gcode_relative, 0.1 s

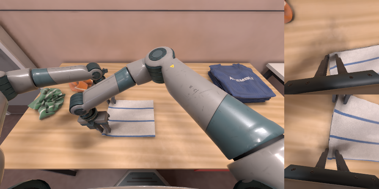R 389 205 816, 0 -14 -99, -1 -99 14, 31. L 587 204 816, 0 -14 -99, -1 -99 14, 29. Base. Head 0 50. Camera 132 3 1439, 64 0 -77, 0 -100 0

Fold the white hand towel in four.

T1 G91 G1 X0.0 Y-1.7 Z0.0 A-0.5 B0.0 C0.0 S25.7
T2 G91 G1 X0.0 Y-1.2 Z-0.8 A-0.4 B0.0 C0.0 S24.9
